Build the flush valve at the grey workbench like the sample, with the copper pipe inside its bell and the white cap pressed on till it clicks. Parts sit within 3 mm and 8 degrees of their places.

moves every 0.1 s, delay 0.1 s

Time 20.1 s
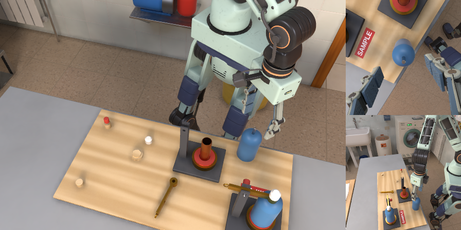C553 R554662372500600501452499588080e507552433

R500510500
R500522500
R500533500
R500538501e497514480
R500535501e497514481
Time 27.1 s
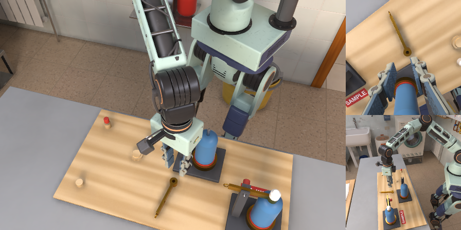C553 R501676344501600501416500554030e482578426

R490533489499489501500e494524489
R495523494499494500500
R498514498500498500500
R500506500
hold
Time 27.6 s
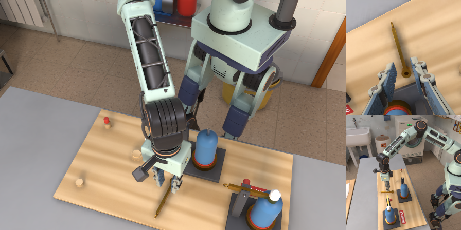C553 R497689340500600501410500543030e480589421

hold
hold
R500507500
R501515499
R501519499
R500517500
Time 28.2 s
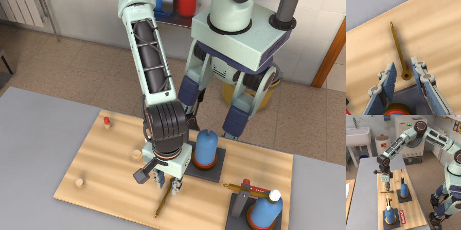C553 R497692340500600501410500543030e480591420

R500512500
R500508500499500500470
R500504500
hold
hold
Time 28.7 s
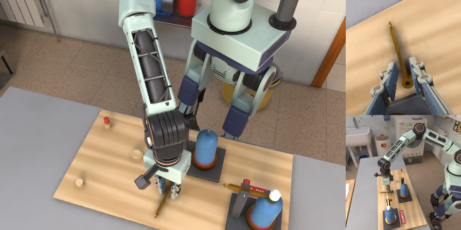C553 R497698340500600500410500543019e479593419

hold
hold
R501499500500501500500
R501491500500504500500e500498501
R501481501500509500500e501490505
